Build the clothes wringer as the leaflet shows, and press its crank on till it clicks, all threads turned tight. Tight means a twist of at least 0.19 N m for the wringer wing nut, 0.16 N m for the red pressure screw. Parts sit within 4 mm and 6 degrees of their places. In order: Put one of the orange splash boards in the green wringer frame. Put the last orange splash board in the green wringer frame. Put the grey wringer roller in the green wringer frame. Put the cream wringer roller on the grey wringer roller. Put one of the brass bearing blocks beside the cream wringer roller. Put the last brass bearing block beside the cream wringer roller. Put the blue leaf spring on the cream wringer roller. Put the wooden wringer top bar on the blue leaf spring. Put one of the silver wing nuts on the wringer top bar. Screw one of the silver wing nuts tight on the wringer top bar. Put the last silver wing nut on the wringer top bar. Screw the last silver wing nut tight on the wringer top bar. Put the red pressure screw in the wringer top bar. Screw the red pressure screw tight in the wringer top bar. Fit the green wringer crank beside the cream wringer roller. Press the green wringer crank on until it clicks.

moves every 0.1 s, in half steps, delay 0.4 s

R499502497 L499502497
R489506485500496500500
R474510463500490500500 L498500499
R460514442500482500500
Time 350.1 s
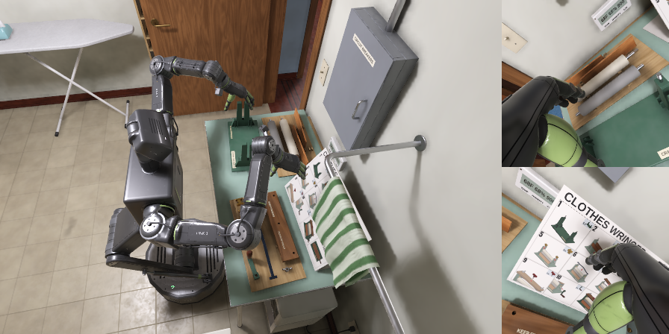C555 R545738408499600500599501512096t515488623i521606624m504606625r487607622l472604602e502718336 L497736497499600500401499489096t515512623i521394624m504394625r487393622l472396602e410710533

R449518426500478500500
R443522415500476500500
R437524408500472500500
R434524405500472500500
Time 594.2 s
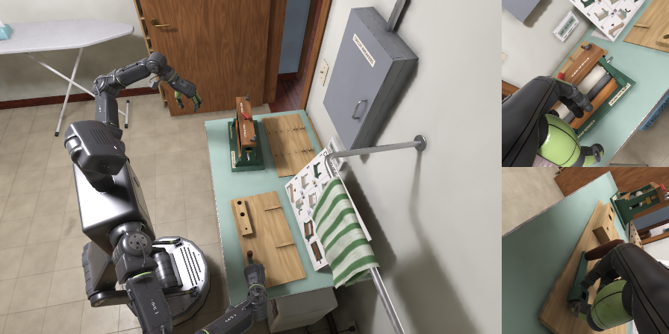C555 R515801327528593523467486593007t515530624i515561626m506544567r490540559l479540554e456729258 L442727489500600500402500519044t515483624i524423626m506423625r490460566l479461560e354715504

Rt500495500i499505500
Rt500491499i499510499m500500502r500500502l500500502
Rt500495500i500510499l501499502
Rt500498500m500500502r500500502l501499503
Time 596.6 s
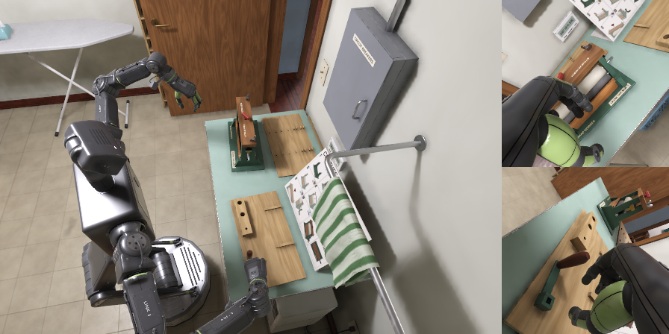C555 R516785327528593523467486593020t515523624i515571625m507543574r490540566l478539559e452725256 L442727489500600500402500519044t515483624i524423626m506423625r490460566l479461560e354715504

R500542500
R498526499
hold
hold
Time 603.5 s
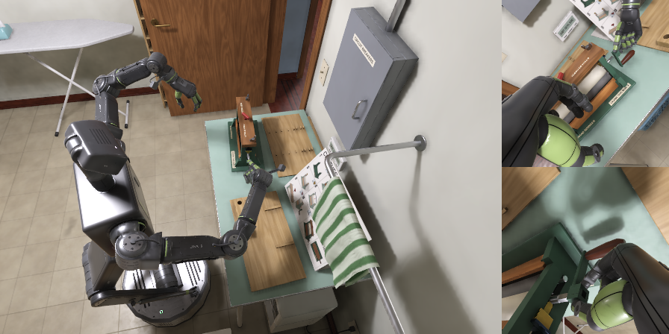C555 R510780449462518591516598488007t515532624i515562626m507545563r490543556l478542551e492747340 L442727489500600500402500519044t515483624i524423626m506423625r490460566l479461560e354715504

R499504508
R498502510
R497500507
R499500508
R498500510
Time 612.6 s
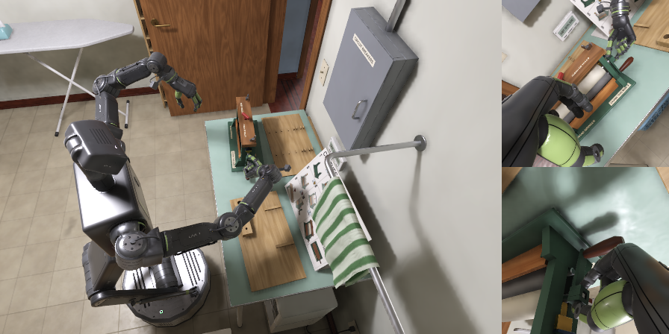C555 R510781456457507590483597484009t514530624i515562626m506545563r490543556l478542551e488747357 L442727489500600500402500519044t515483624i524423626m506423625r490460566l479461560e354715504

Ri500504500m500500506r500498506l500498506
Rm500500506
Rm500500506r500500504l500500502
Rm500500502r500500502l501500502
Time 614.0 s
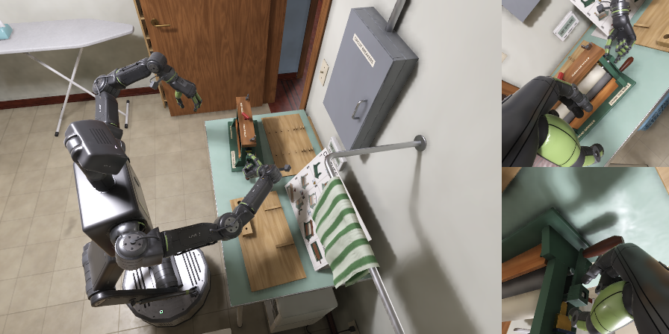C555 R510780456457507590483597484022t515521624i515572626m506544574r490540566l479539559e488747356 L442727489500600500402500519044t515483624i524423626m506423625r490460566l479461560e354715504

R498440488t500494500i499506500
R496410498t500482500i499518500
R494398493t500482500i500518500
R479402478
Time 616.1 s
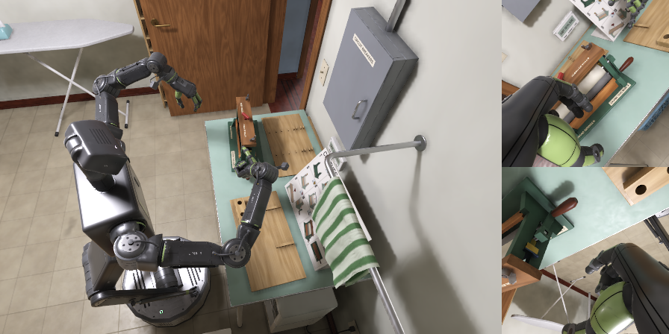C555 R502748435457507590483597484051t515502624i515592626m506544574r490540566l479539560e496738329 L442727489500600500402500519044t515483624i524423626m506423625r490460566l479461560e354715504

done
